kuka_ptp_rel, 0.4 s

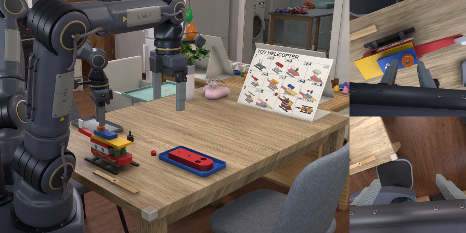R joints -24 5 -6 90 -18 91 19, 385 -203 358, 0 0 -100, 0 -100 0, 110. L joints 40 16 36 113 -35 58 -173, 385 299 151, 0 0 -100, 14 99 0, 38. Torso joints 464. Base. Camera -161 -1186 693, 47 82 -32, 87 -50 0

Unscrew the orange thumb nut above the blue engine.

R: PTP_REL {A1 0.00, A2 -0.04, A3 0.00, A4 0.07, A5 0.00, A6 -0.04, A7 0.00}
L: PTP_REL {A1 1.35, A2 2.72, A3 1.11, A4 1.08, A5 -3.42, A6 -1.93, A7 1.52}
L: GRIP(14.6)
